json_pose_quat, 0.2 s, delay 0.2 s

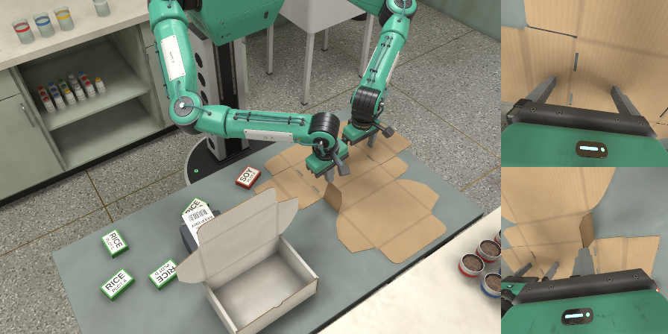R 715 -106 93, 1 19 -98, 0 -98 -19, 0. L 631 88 15, 0 0 -100, 0 -100 0, 110. Base. Camera 1301 -702 1048, -58 34 -74, 54 84 -5
{"right": {"position": [0.715, -0.106, 0.093], "rotation": [0.094, -0.996, -0.001, -0.004], "gripper": 0.000}, "left": {"position": [0.631, 0.088, 0.015], "rotation": [0.001, 1.000, 0.001, 0.002], "gripper": 0.110}, "base": [0.000, 0.000, 0.000]}

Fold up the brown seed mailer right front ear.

{"right": {"position": [0.641, -0.156, 0.102], "rotation": [0.047, -0.999, -0.001, -0.001], "gripper": 0.001}, "left": {"position": [0.630, 0.089, 0.000], "rotation": [0.004, 1.000, 0.000, 0.001]}}
